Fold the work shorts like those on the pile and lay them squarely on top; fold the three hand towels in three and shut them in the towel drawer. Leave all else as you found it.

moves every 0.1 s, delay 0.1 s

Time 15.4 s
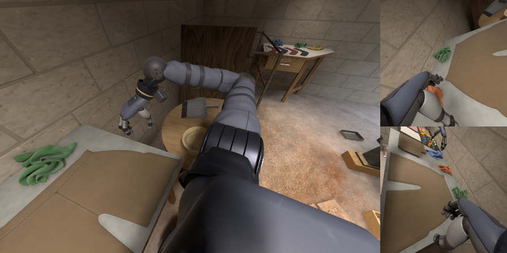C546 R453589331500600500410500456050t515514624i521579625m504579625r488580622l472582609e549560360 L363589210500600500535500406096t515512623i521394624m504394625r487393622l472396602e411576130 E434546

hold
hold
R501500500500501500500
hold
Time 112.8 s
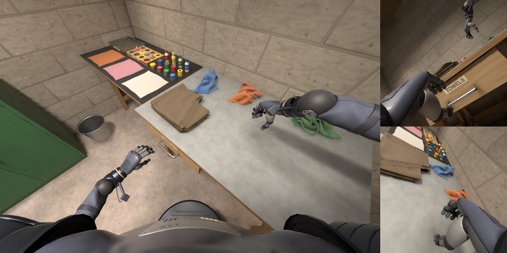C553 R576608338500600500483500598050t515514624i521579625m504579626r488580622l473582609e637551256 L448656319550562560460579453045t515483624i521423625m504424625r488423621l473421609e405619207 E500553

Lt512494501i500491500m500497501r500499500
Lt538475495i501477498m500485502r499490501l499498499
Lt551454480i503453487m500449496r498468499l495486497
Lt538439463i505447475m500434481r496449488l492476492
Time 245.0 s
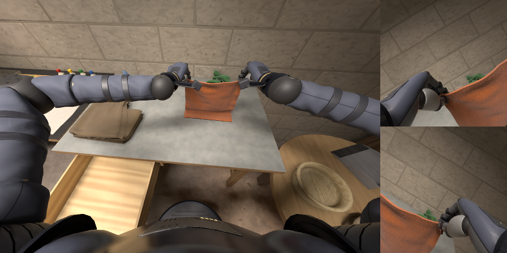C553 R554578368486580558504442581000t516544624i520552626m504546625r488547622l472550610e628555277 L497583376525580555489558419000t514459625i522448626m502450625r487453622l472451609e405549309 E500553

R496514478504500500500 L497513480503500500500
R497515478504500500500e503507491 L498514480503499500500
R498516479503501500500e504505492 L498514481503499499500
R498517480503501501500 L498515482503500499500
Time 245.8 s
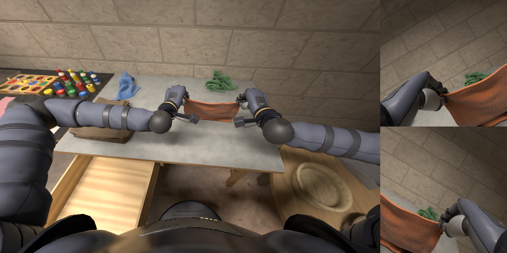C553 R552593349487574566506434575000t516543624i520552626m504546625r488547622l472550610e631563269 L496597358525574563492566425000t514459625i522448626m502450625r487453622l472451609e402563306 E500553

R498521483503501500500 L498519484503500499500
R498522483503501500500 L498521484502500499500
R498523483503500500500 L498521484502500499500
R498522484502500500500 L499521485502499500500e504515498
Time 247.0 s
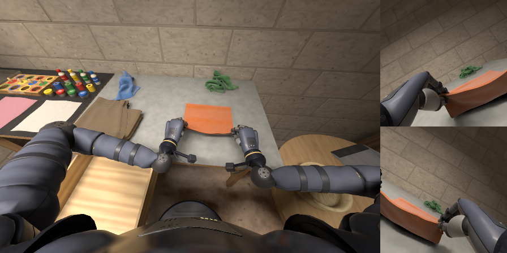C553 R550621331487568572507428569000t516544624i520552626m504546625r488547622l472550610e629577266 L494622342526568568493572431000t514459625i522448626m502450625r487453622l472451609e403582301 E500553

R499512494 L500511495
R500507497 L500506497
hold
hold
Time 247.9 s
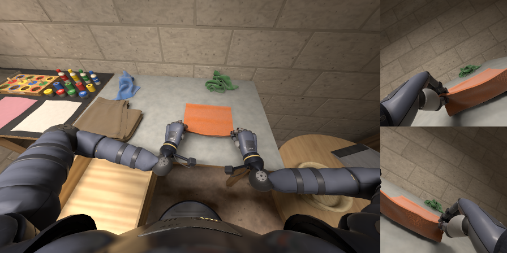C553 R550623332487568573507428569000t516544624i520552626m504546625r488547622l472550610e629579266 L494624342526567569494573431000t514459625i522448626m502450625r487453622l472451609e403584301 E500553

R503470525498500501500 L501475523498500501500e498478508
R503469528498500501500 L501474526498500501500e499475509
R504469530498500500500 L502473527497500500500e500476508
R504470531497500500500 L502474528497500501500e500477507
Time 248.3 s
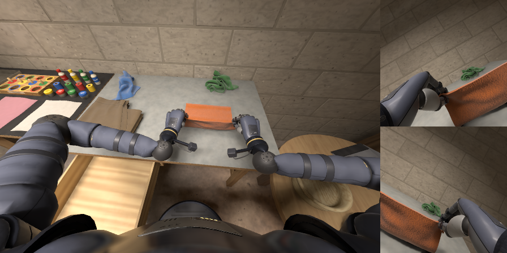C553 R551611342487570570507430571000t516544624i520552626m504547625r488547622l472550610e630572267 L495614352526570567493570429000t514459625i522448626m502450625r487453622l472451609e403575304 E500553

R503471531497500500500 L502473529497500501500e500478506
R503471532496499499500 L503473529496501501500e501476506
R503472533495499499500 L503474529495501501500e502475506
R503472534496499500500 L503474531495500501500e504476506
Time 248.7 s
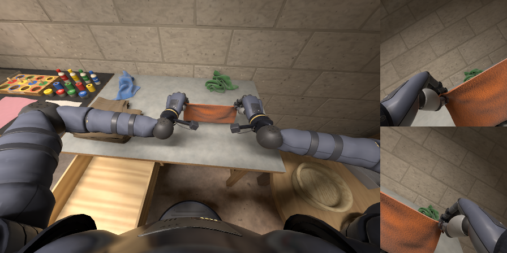C553 R553599355487573567506433574000t516544624i520553626m504547625r488547622l472550610e630566271 L496603364525574563492566426000t514459625i522448626m502450625r487453622l472451609e403565307 E500553

R504474534496500500500 L503476532496500501500e506477506
R504476535496500500500 L503478532496501501500
R503478536496499500500 L502480533496501501500
R503480537496499500500e490486518 L502481534497501501500
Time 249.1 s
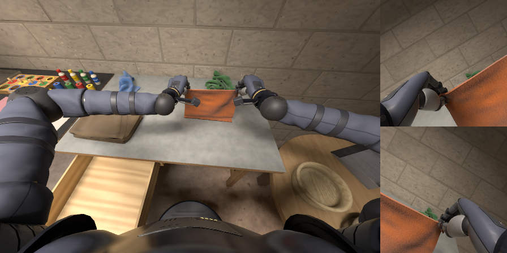C553 R554588370486578562506439579000t516544624i520553626m504547625r488547622l472550610e628560277 L497593377525578557490561421000t514459625i522448626m502450625r487453622l472451609e405556309 E500553

R504482538497500500500e489484519 L503483536497500501500
R504484538497500500500 L503484537497500500500e516486507
R504487537497500500500e486491519 L504487536497500500500e518485507
R504489535498500500500e486495518 L503489533498500501500
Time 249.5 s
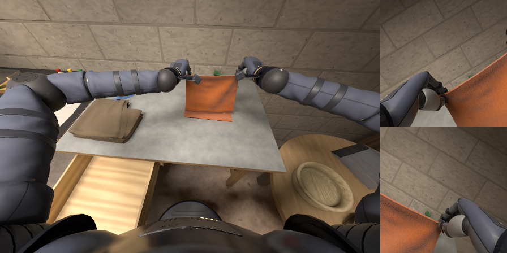C553 R556580386486581557505443582000t516544624i520553626m504547625r488547622l472550610e623553285 L498586392524581553489557418000t514459625i522448626m502450625r487453622l472451609e411550312 E500553

R503493528498500499500 L502493527
R502493521 L501494520499500500500
R501498510500500500500 L500497510
R501499503
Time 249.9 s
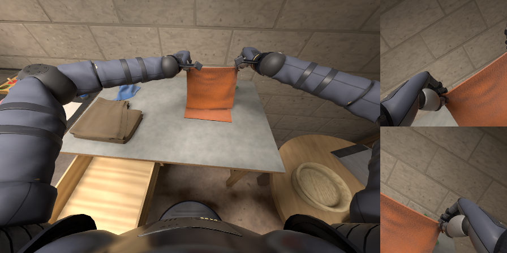C553 R557577399486583554504446584000t516544624i520553626m504547625r488547622l472550610e617551292 L499583405524583550488554417000t514459625i522448626m502450625r487453622l472451609e419546314 E500553

hold
hold
hold
hold
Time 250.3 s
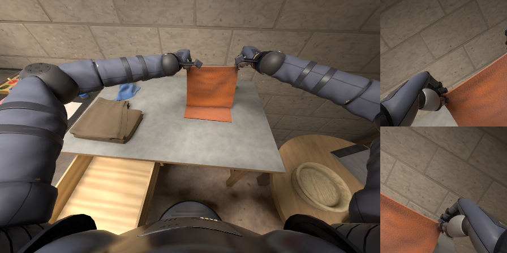C553 R557577400486582555504445583000t516544624i520553626m504547625r488547622l472550610e617552292 L499583405524583551488554417000t514459625i522448626m502450625r487453622l472451609e419546315 E500553

hold
R499503495 L499504495
R499507490 L499508490501500500500
R498511485501500500500 L499511485502500500500
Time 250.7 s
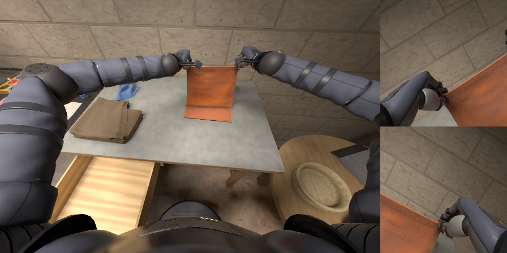C553 R557578398486582555504445584000t516544624i520553626m504547625r488547622l472550610e618552291 L499584404524583551488554417000t514459625i522448626m502450625r487453622l472451609e417547314 E500553

R498514481502500500500 L499514482502500500500
R497517478502500500500 L498517479502500500500
R497518477 L498518477502500500500
R497518477502500500500e508508489 L498518477502500499500e488513495
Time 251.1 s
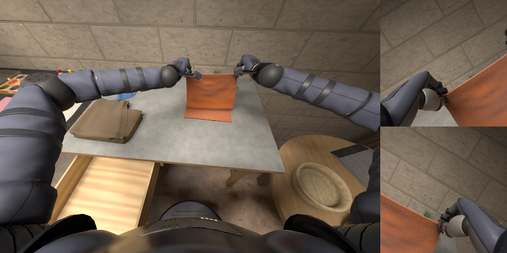C553 R556583391486581557505443582000t516544624i520553626m504547625r488547622l472550610e621556288 L499589397524581553488557418000t514459625i522448626m502450625r487453622l472451609e414552313 E500553

R497519477502501500500 L498519477502500499500e490513495
R497519476502500500500 L498519477503500500500e490513495
R498519476503500500500 L498519477503500500500
R498520476503500500500 L498520477502500499500
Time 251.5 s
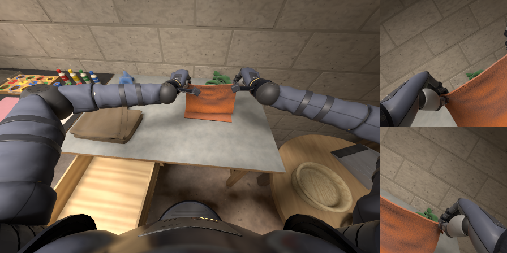C553 R555591382486579559505441580000t516544624i520553626m504547625r488547622l472550610e624560283 L498596387525579556489560421000t514459625i522448626m502450625r487453622l472451609e410557311 E500553

R498518477503501500500 L498518478502500499500
R497519477502501500500 L497519478503500499500
R497519477502500500500 L497519478503500499500
R498519476503500500500 L498519478503499499500e497514495
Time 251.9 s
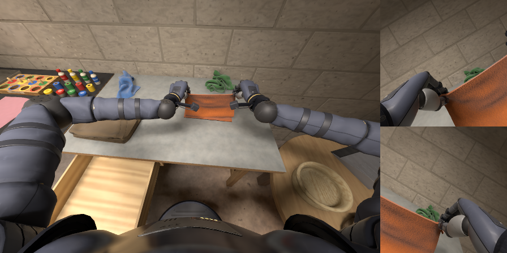C553 R554599370487577563506437578000t516544624i520553626m504547625r488547622l472550610e627566277 L497605377526576560490564423000t514459625i522448626m502450625r487453622l472451609e405567308 E500553

R498519476503500500500 L499519478
R498520477503500500500 L499519478502500500500
R498520477 L497520478503500500500
R497519477502501500500e501509494 L497520478
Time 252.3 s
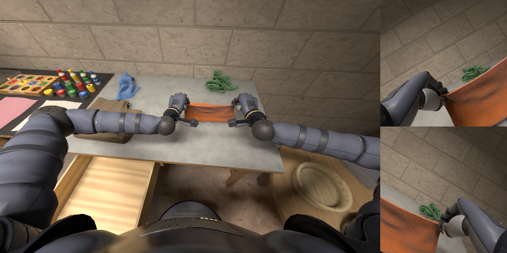C553 R553608360487574566506434575000t516544624i520553626m504547625r488547622l472550610e628571272 L496614367526574563491566426000t514459625i522448626m502450625r487453622l472451609e404574305 E500553

R497519477503501500500e500509495 L498520479502500499500
R498520477503500500500e500509494 L498519479503500499500
R498521478502500500500 L498519479503499499500
R498520478502500500500 L498519480502499499500e501514495
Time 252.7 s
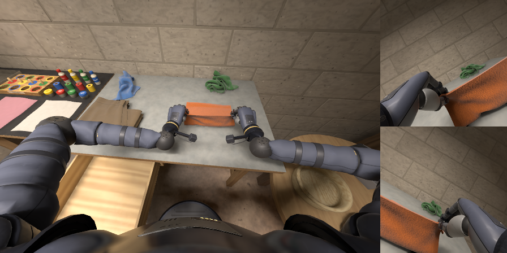C553 R552615352487571569506431572000t516544624i520553626m504547625r488547622l472550610e628574271 L495621359526571565492569428000t514459625i522448626m502450625r487453622l472451609e403579303 E500553

R498520478503500500500 L498518481502500500500
R498519479 L499517482502500500500
R498518481502500500500 L499516484502500500500
R498514485502501501500 L499513488502500500500
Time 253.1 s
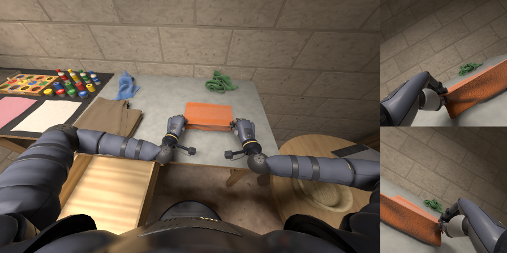C553 R551623343487569571506429570000t516544624i520553626m504547625r488547622l472550610e628579268 L494628351526569568493571430000t514458625i522448626m502450625r487453622l472451609e404585300 E500553

R499511489 L499509492
R499506494 L499505496
hold
L500500500
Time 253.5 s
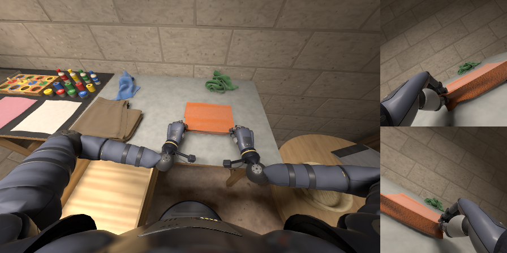C553 R551628338487568572507428569000t516544624i520553626m504547626r488547622l472550610e627582267 L494632347526568569493573432000t514458625i522448626m502450625r487453622l472451609e404589298 E500553

hold
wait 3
R499503495499499500500 L499500495499500500500
R498506490498499499500 L498501491497500500500e498498499
R497507488497499499500 L498503489496500500500e498498499
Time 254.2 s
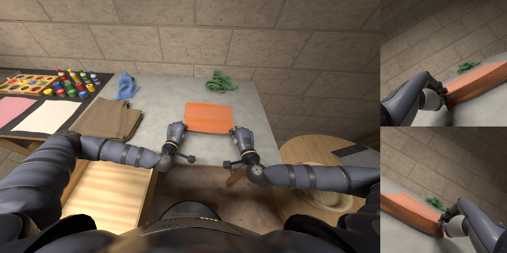C553 R550630336487569571506429570000t516544624i520553626m504547626r488547622l472550610e627582266 L494633345526569567493571430000t514458625i522448626m502450625r487453622l472451609e403589298 E500553

R497507489496499500500 L498503490496500500500e498499499
R498509489495499500500 L499503490495500501500
R499509489494499500500 L499503490494501502500
R499509489493499500500 L499504491493501502500
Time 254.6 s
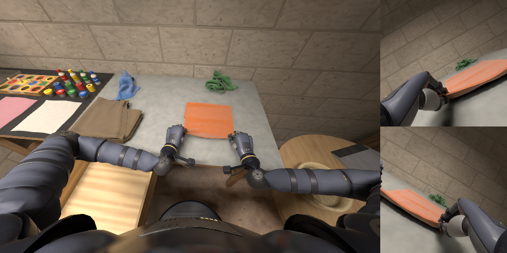C553 R550633331487573567505433574000t516544624i520553626m504547626r488547622l472550610e627583265 L493634341526573563492567426000t514458625i522448626m502450625r487453622l472451609e403589298 E500553

R499508491492499499500 L499505492492501501500
R499505495
R499502498498500500500 L500501498
hold
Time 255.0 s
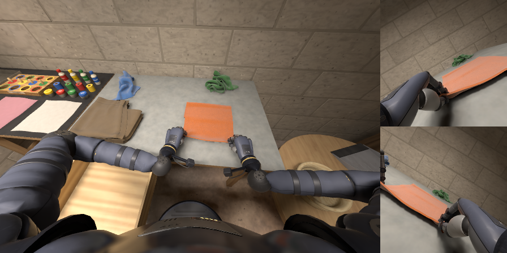C553 R549636328487579560504440580000t516544624i520553626m504547626r488547622l472550610e628582264 L493636339525578557490560421000t514459625i522448626m502450625r487453622l472451609e401588297 E500553

R500500500
hold
Rt503530484
Rt502524488i499484493m501494496r500503500l500502500 Lt505472486i497516493m502506496r500497500l500497501
R500499500t500505496i500498497m500506499r500506499l499509501 L500499500500500501500t503491495i498500499m502496499r499489501l499489501
Rt499486501i501510500m500516500r500517500l499515500 Lt502510499i499488499m501488499r499479502l499483501
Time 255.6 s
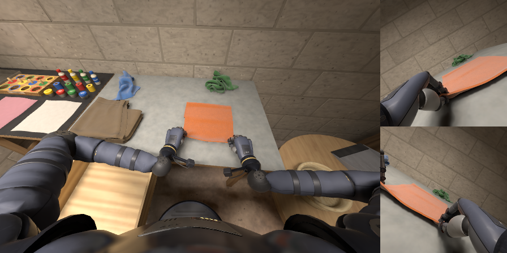C553 R549636328486579560504440580000t516544624i520553626m504548625r488549622l472551610e628582264 L493636338525579556490560421000t514458624i522448626m502449625r487451622l472449609e401588297 E500553

R500498500t499482501i501514500m500519500r500513500l500516500 L499498500t501516500i499485499m501488500r500486500l501484500
R500498499t500479502i500511499m500516500l501509499 Lt501518501i499486499m501486500r501493499l501491499
R500498499t500491500i500507498m500512500r500507500l501506499 L500498500t500509501i500493500m501492501r501497498l501495499
R500498499t500498500i500502498m500509500r500505500 L500498499t500502500i500499500m500497500
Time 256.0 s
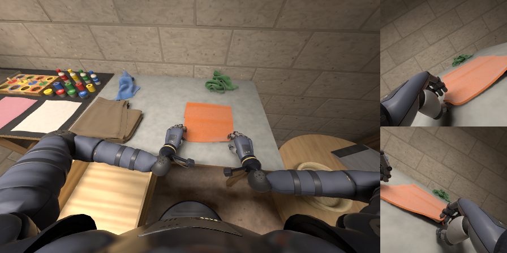C553 R549635328486579560504440580027t515526624i521570626m504566624r488563622l472567609e628582264 L493635338525579557490560421026t515474624i521432625m504434625r487435622l472432609e401588297 E500553

Rm500506501 L500498499r500498500
R500499500i500498499 Lt500499500
R500498500t500501500i500497500m500500501 L500499500499501500500
Rm500499501 L500499500
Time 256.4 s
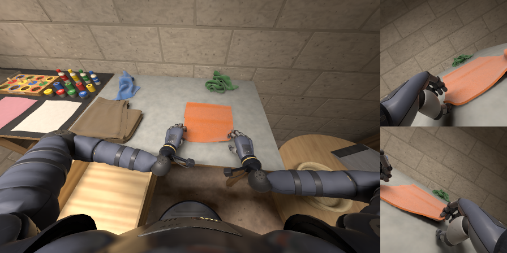C553 R549635328486579560504440580031t515526624i521570624m504573625r488568622l472570609e628582264 L493635338525579556489560420027t515474624i521432625m504432625r487432622l472430609e401587297 E500553

Ri499497501m500498501
Rm500497501 L500499500
Ri499498500m500497500
Ri500498500m500497500
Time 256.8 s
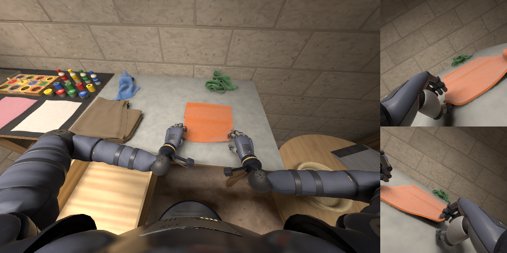C553 R549634328486579560504440580028t515526624i521568625m504570626r488568622l472570609e628582264 L493634338525579556489559420027t515474624i521432625m504432625r487432622l472430609e401587297 E500553

hold
Rm500498499
Rm500504499r500504500
Rm500509500r500511501
Rm500513502r501514502
Rm500514502r501514501
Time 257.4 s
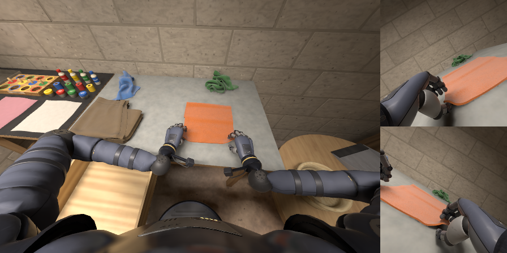C553 R549634328486579560504440580029t515526624i521566625m504574626r488575622l472570609e628582264 L493634338525579556489559420027t515474624i521432625m504432625r487432622l472430609e401587297 E500553

Rm500513501r500514500
Rm500512499r499514499
Rm500511498r499513498
Rm500510498r500509499
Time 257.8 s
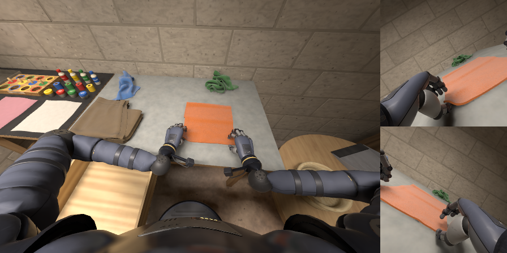C553 R549634328486579560504440580037t515526624i521566625m504591627r488594623l472570609e628582264 L493634338525579556489559420027t515474624i521432625m504432625r487432622l472430609e401587297 E500553

hold
hold
hold
L499499495
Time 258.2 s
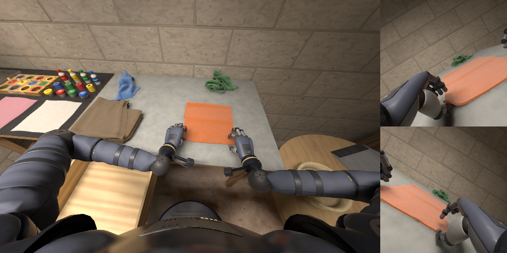C553 R549634328486579560504440580041t515526624i521566625m504599625r488601622l472570609e628582264 L493634338525579556489559420027t515474624i521432625m504432625r487432622l472430609e401587297 E500553

L499498490e500500500
L498498488
L499497489
L499499493
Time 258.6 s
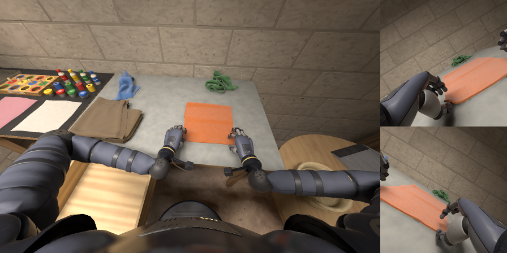C553 R549634328486579560504440580041t515526624i521566625m504599625r488601622l472570609e628582264 L492633334525579556489559420027t515474624i521432625m504432625r487432622l472430609e400587297 E500553

hold
L500500500
hold
R500499500t500487500i500515500m500481500r500483501l501512500 L500498500t500505500i500495500m500495500r500495500l500495500
R500494500t500478500i500523500m500490500r500490500l500519501 L500493500t500513500i500487500m500487500r500486500l500487500
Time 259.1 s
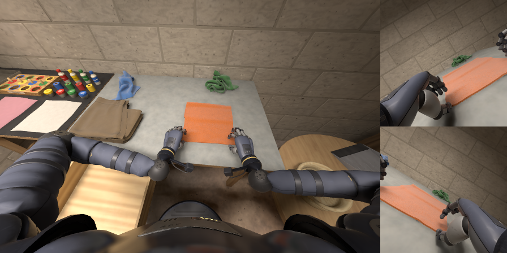C553 R549634328486579560504440580042t515526624i521567625m504599625r488600622l472570609e628582264 L492633333525579556489559420027t515474624i521432625m504432625r487432622l472430609e400587297 E500553

R500488501t500473500i500527500m500503500r500502499l499522498e502493502 L500487501t500521500i500480500m500484501r500479500l500483500
R500484502t500478500m500514500r500512499l500516496e503490502 L501483503t500525500i500476500m500478501r500481501l501481498
R500483506499500500500i500510500l501509496 L502481506499500501500t500520500i500484500m500479500r500483499l501485496
R499484511493500497500i500505500l500506497 L504484512494501505500i500490500r500488499
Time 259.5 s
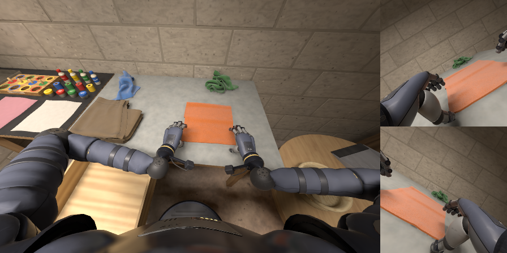C553 R549629328486579560504440580087t515495625i521596625m504598625r488599622l472595607e629579264 L492628334525579555489559420076t515499625i521407626m504410626r487409623l472408608e399585297 E500553

R498486516486499494500i500503500 L507488516488502509500i500495500l499494497e510475517
R496487522483499493500 L512491522486502511500t500501500e515470522
R494489527483499492500 L514492526485502512500r500499500
R494491529482498492500 L514494528484503512500
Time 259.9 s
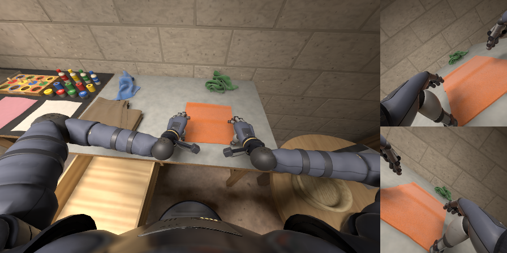C553 R548624336493590543499457590093t515493624i521600625m504601625r488601622l472597606e629574269 L496623341515590541480543412092t515507625i521400625m504400625r487400621l472400604e403576304 E500553

R495494530482498493500 L512495529485503511500
R498496528484499495500 L509497528486502508500
R500500526487500497500e488487522 L506500527488501505500e515482510
R502505525489500499500 L503505526489501503500
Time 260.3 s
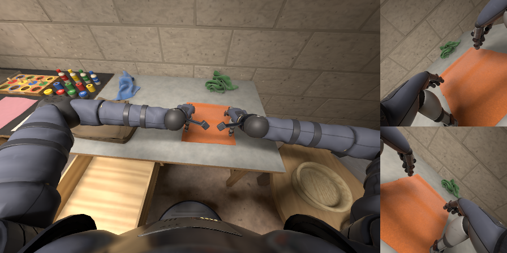C553 R547622349501598518494482598093t515493625i521600625m504601625r488601622l472597606e622566284 L500622354502598518472518406092t515507625i521400625m504400625r487399621l472399604e413564312 E500553

R502509525490500500500 L502509525490501502500
R502511524491500501500 L502512524491500501500
R502513522492501501500 L502513523493500500500
R502512517494501501500 L501512518494500500500
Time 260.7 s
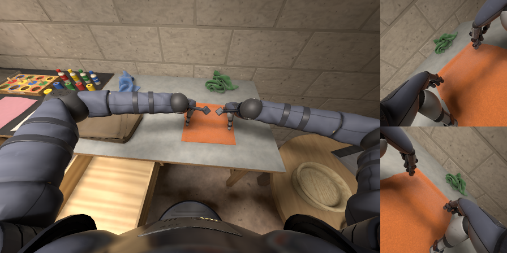C553 R548627358501600504495496600093t515493625i521600625m504601625r488601622l472598606e618566290 L501627364500600504471504404092t515507625i521400625m504400625r487399621l472399604e418563314 E500553

R501510512496500501500 L501509513496500500500
R501505506 L500505507498500500500
R501502502
R500500500
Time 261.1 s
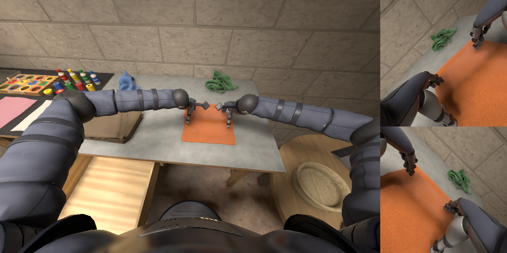C553 R549630362500600500494500600093t515493625i521600625m504601625r488601622l472598606e616566291 L501630368500600500471500404092t515507625i521400625m504400625r487399621l472399604e420564314 E500553

hold
L500501500
R500505500 L501505500
R501510500 L501509499
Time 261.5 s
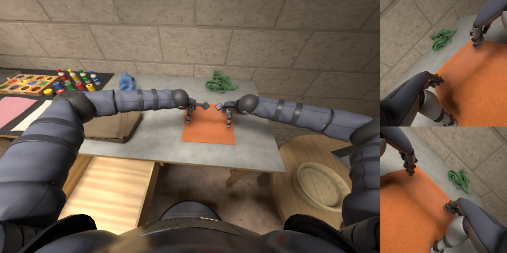C553 R549630362500600500495500600093t515493625i521600625m504601625r488601622l472598606e616567292 L501630368500600500471500404092t515507625i521400625m504400625r487399621l472399604e421564314 E500553

R501512500 L501512499e504502501
R501511501 L501512500500499500500e505503501
R501511501l500502499 L501511500
R501511501 L501511500
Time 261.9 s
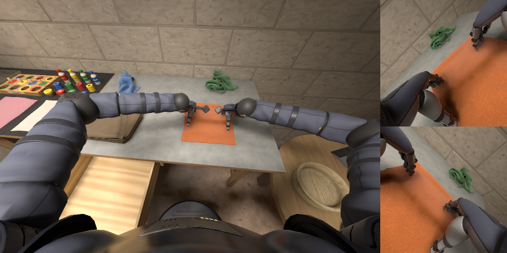C553 R549635362500600500495500600093t515493625i521600625m504601625r488601622l472598605e615569291 L502635368500600500472500404092t515507625i521400625m504400625r487399621l472399604e422567314 E500553

L500507500
R500502500
hold
hold
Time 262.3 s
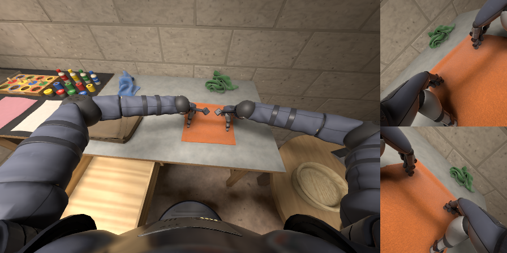C553 R549637362500600500495500600093t515493625i521600625m504601625r488601622l472599605e615570291 L502637368500600500472500404092t515507625i521400625m504399625r487399621l472399604e422568314 E500553

hold
R500501500 L500502500
R500502500m501500500 Lm501500500
L500503500
R500502500
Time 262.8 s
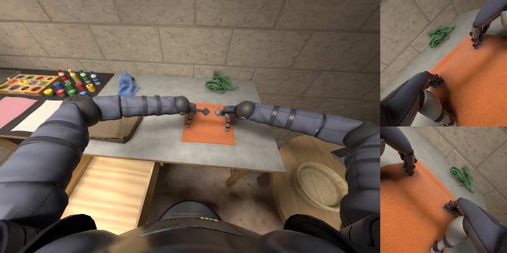C553 R549637362500600501495499600093t515493625i521600625m504601625r488601622l472599605e615570292 L502638368500600501472501404092t515507625i521399625m504399625r487399621l472399604e422568314 E500553

R500503500m500499500 L500503500
L500503500
Li499501500
Lm500501500
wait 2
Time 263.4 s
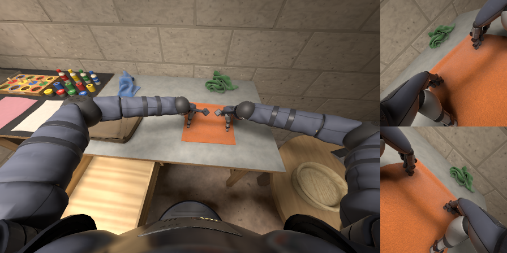C553 R549638363500600501495499600093t515493624i521600625m504601625r488601622l472599605e615570292 L502638368500600501472501404092t515507625i521400625m504400625r487399621l472399604e422568315 E500553

Rm500499501 L500503500
L500504500
R500503500
L500504500m501500501
hold
L500505500
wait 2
Rt500503500i500496500m500496500r500496500l500496502 Lt500496499i500505500m501504500r500504500l500499500
Rt500504500i500495500r500495500 Lt500495500m500505500r500505500
R500504501t500504500i500495500m500495500r500495500l500496502 Lt500495500i500506500m500505500r500505500
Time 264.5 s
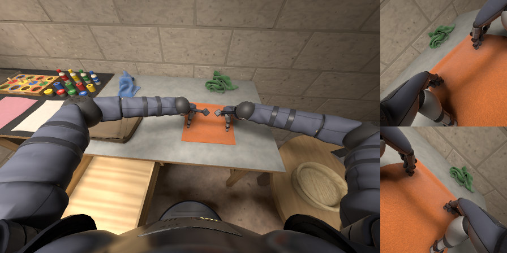C553 R549638363500600501495499600091t515494625i521600625m504600625r488600622l472598606e615570292 L502638368500600502472502404091t515506624i521400625m504400625r487400621l472399604e423569315 E500553

Rt500504500i500494500m500495500r500495500l500496502 Lt500494500i500507500m500506500r500506500l501503501
R500503499t500504500i500494500m500495500r500495500l500496502 Lt500494500i500507500r500506500l501504502
Ri500493500m500494500r500495500l500496501 Lt500494501i500508501m500506501r500506500l500502501
Rt500504500i500493501m500494501r500495500l500496501 L499505499t500494500i500508501m500506501r500506500
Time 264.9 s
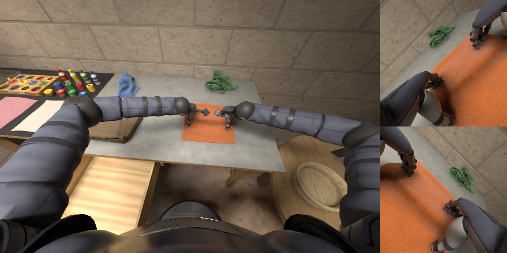C553 R549638363500600501495499600081t515499625i521595625m504595625r488593622l472592608e615571292 L502638368500600502472502404080t515500624i521406625m504405624r487407621l472401605e423569315 E500553

R501504499t500504500i500493501m500494501r500495500l500496500 Li500508501m500506501r500506500l500502501
Rt500504500i500493501m500495501r500495500l500499499 Lm500505500r500505500
Rt500504500i500495500m500495500r500495500l499501499 Lt500495500m500505500r500505500
Rt500504500m500495500r500495500l499503498 Lt500495500i500505500m500505500r500505500l500503501
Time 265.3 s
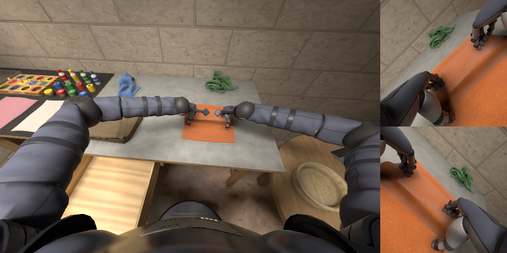C553 R549638363500600502494498600070t515504625i521589626m504589625r488587621l474583611e615571292 L502638368500600502472502404069t515494624i521410625m504410625r487415621l472403606e422569315 E500553

Rt500504500i500496500m500495500r500495500l499503498 Lt500495500m500505500r500505500l500504502
Rt500504500i500495500m500495500r500495500l499503498 Lt500495500i500505500m500505500r500505500l500502501
Rt500504500m500495500r500495500l499508498 Lt500495500i500506500m500505500r500505500l500507502
R501504500498500499500t500504500i499495500m500495500r500495500 L499506499r500505500
